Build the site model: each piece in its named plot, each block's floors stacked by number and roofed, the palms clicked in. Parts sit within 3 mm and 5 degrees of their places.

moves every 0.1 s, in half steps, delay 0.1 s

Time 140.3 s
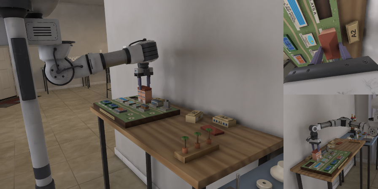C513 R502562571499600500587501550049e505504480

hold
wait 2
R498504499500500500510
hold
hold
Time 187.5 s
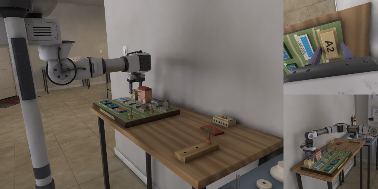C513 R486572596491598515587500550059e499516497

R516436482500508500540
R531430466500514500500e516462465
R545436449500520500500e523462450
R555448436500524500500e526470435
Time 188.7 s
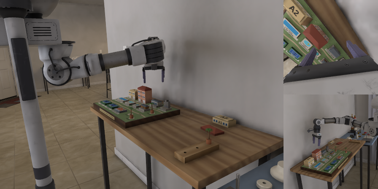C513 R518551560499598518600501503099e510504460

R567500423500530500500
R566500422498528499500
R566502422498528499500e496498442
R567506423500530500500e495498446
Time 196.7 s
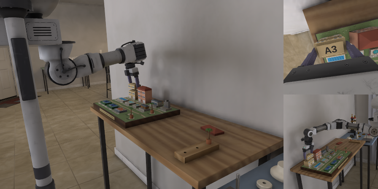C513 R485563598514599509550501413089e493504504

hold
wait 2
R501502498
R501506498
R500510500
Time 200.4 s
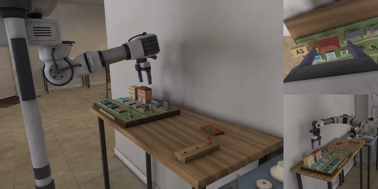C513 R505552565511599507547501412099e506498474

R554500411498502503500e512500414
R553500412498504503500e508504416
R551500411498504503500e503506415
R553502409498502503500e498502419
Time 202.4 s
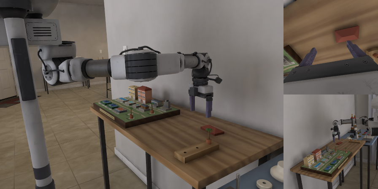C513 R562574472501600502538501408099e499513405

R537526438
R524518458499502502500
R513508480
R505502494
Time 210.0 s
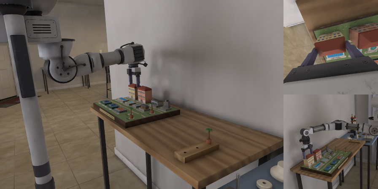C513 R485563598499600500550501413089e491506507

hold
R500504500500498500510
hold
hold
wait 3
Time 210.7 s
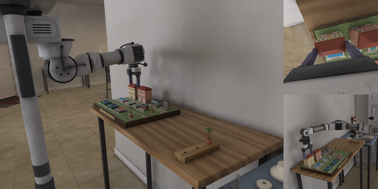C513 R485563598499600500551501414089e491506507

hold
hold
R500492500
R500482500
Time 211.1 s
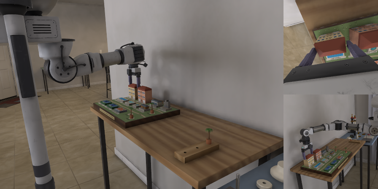C513 R485563598499600500551501414099e491506507

R500468500
R498452499
R504452488500500500460
R510470473500500500460e516480475
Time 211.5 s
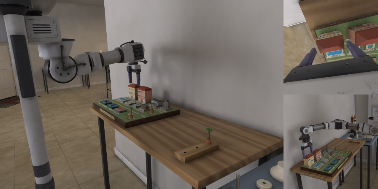C513 R485556598499600500551501414099e491503507

R520486450500500500460e533482450
R527494430e543488432
R532498414e548494416
R535500406499500502460e545496409
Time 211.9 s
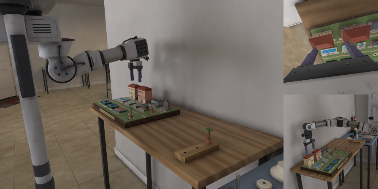C513 R489552588499600501551501414084e497500497

R536500405499500502468e539496407
R536500405e533498405
R537500403e527500403
R537500403e521500401
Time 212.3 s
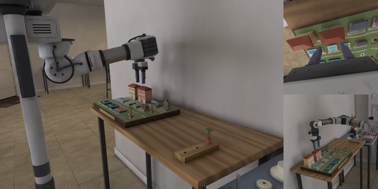C513 R497552567499600501551501414059e506499477

R537500403e515500406
R537500403e509500404
R536500405e503500405
R536500405e498502406
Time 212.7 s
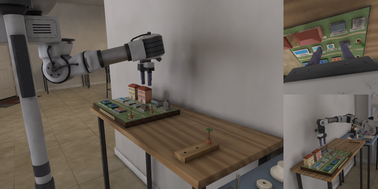C513 R506552546499600501551501414052e510499455

R537500403e492502407
R537500403
R536500405
R535500404e477504410
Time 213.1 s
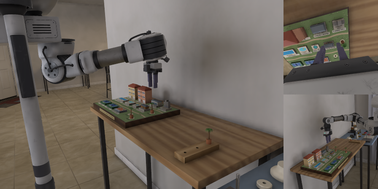C513 R514552525499600501551501414037e508500434

R536502402e472500414
R537500403
R536500405
R536500405
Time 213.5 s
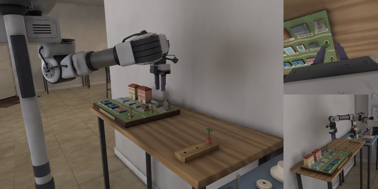C513 R522552503499600501551502414037e503501415

R537500403e460502430
R537500403
R537502403
R537502403
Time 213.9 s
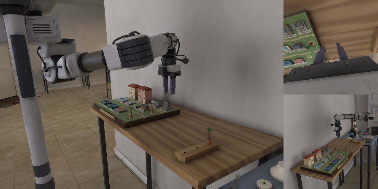C513 R530552482499600501551502414037e494503399

R537504403e457506448
R536508405e459504454
R536516405e461512458
R536524405e463518462
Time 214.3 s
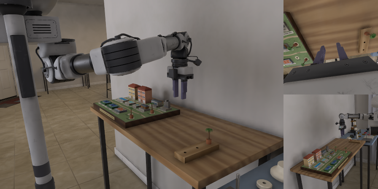C513 R539553461499600501551502414037e485505388

R538530406e465520466
R537536408500502497500e470520473
R535540409e472520477
R534538411e479518482
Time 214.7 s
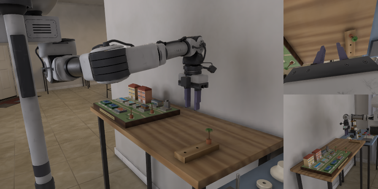C513 R547559440499600501550501414037e478509381

R530532420
R525526434
R516520455
R510510477
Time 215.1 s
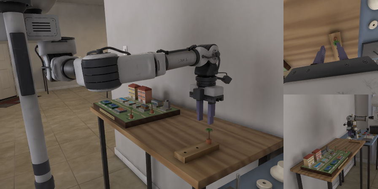C513 R553567423500600501550501413037e474513378

hold
R501500498
hold
hold
hold
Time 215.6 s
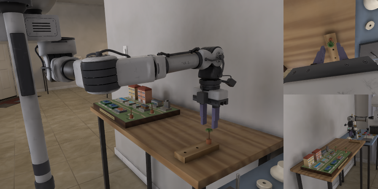C513 R555568419500600501550501413037e474514378

hold
R500504500
R500510500
R500524500
R500534500
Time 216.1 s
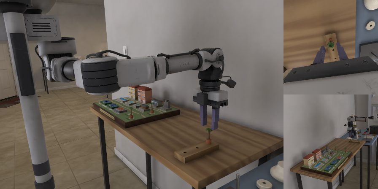C513 R555570419500600501550501413037e474515378

R502540501
R502538501
R500528500
R499516502
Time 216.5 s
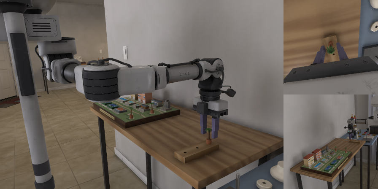C513 R555578420500600501550501413037e474519378

R500506500500498500500
R500500500
hold
R500500500500500500481
R500500500
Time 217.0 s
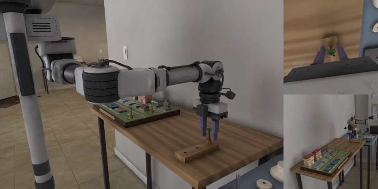C513 R555579420500600501551501414037e474521378

hold
hold
hold
hold
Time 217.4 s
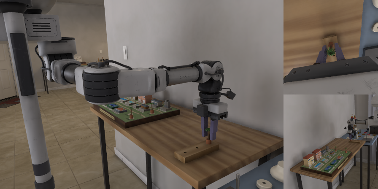C513 R555579420500600501551501414026e474521378

hold
R500500500500500500491
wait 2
R500490500
R499478502
R493458510
R483442520
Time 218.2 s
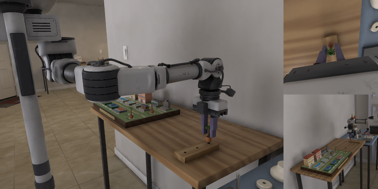C513 R555576420500600501551501414026e474520378

R470434537
R456436552
R447446565
R442456571e499476502
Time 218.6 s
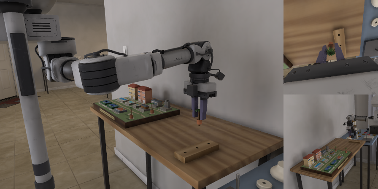C513 R547562429500600501551500414026e473514377

R438470576e502480501
R437482578e506492505
R436494579e511492508
R435502581e516496512
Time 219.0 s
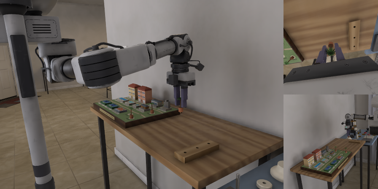C513 R533556446500600501551500414026e474510378

R436498582e522494517
R436500579e526496519
R436500579e532496527
R436500579e538494533
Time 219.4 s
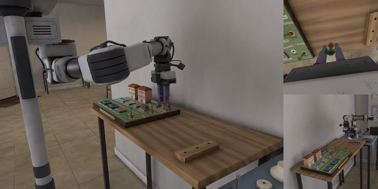C513 R519556463500600501551501414026e478509381

R436500579e540488537
R436500579e544488545
R436500579e546488549
R436500579e549486559
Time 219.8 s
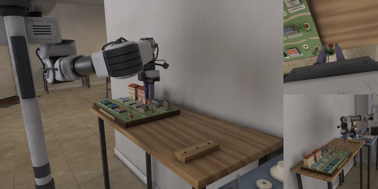C513 R504556481500600501551501414026e487507390

R436500579e550486567
R436502579503500500500e547484575
R439502575
R445504567
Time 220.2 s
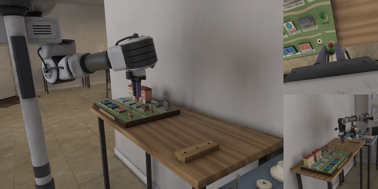C513 R490556498500600501551501414026e498503405

R456514552
R470524537
R483538522
R493552510
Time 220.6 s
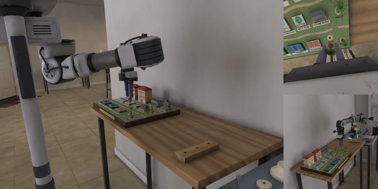C513 R481560508500600501551501414026e505503419

R499554502e503520502
R500548500
R500532500
R500518500
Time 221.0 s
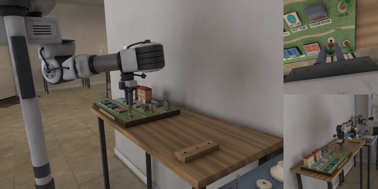C513 R481571509500600501551501414026e506507421

hold
hold
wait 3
R500502500
R500506500500500497500
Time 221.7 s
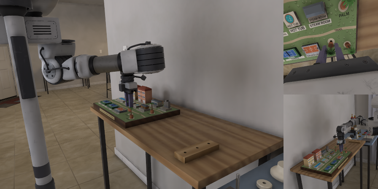C513 R481572509500600502551501414026e506509421

R500510500
R500512500
R502514501
R502514501
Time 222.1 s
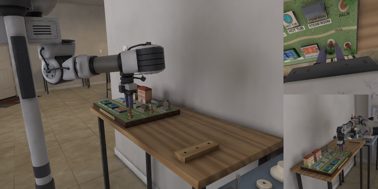C513 R481574509501600501551501414026e506509422

R500512500
R500508500
R500506500
hold
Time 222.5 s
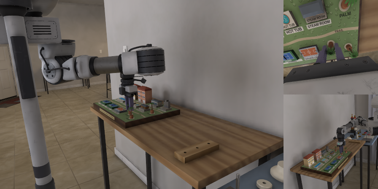C513 R481577509501600501551500414026e506511422

hold
R500508500
R500512500
R500518500
R500524500
R498528499
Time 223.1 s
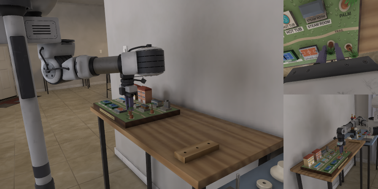C513 R481577509502600502551501414026e506511422

R498532499
R497532500
hold
R497530500
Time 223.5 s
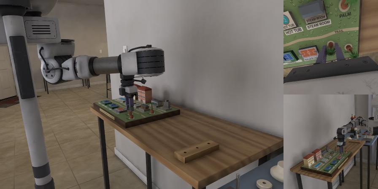C513 R481578509502600502551501414026e506512422

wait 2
R497522500
R497516500
R497508500
R497502500
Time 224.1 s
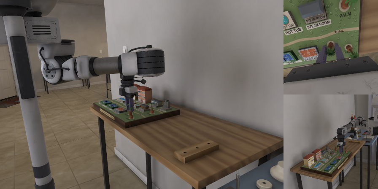C513 R481578509502600502551501414026e506512422

R497498500
R497496500
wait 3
R497496500500498500511
hold
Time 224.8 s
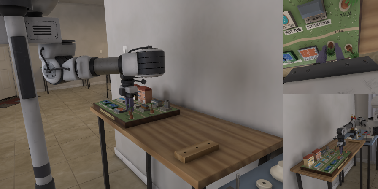C513 R481578509501600501551501414026e506512421

hold
hold
R500496500
R500488500
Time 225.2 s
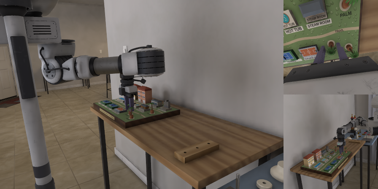C513 R481577509501600502551501414037e506512422

R500470500e498480499
R501446498e496466499
R501430498e495462494
R500424500e495464494
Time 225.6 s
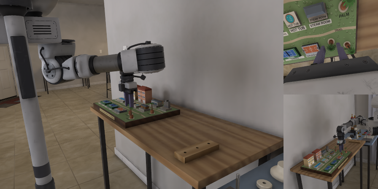C513 R481570509501600502551501414037e506507421

R500422500499500502540e494464501
R500422500499500502540e494462498
R500428500500502500540
R500436500500500500540
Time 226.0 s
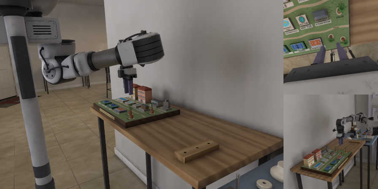C513 R481553509501600501551501414037e505499421

R500454500500500500540
R500478500500500500531
R502498501
R500510500
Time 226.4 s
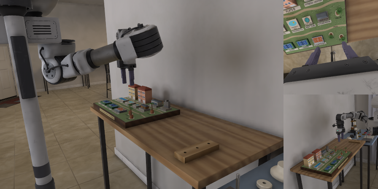C513 R481543509501600502551501414078e504495421

R500512500
hold
hold
hold
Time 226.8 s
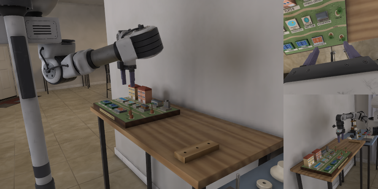C513 R481544509501600502551501414080e504495421

hold
hold
hold
hold
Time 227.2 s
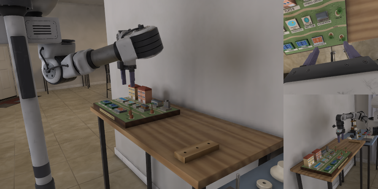C513 R481544509501600502551501414080e504495421

hold
hold
hold
hold
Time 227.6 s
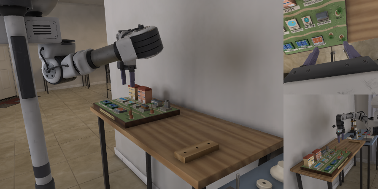C513 R481544509501600502551501414080e504496421

done
